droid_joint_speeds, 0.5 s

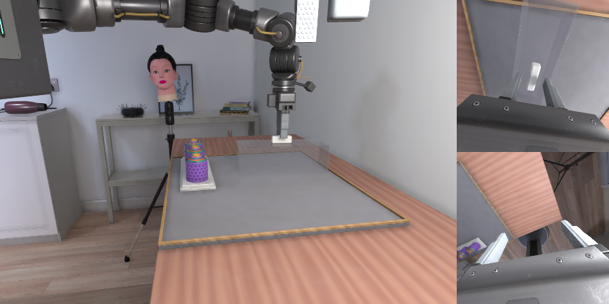R joints 124 11 -118 82 -75 36 158, 574 -137 1134, 0 0 -100, 0 -100 0, 110. L joints 97 37 -120 56 -71 19 116, 624 459 922, 0 0 -100, 10 -100 0, 44. Torso joints 754. Camera 517 -375 1094, -6 96 -27, 100 6 -1

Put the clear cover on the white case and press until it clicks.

[0.00, 0.00, 0.00, 0.00, 0.00, 0.00, 0.00, 0.00, -0.06, -0.01, 0.01, -0.03, 0.04, -0.02, 0.00, 0.71, 0.000]
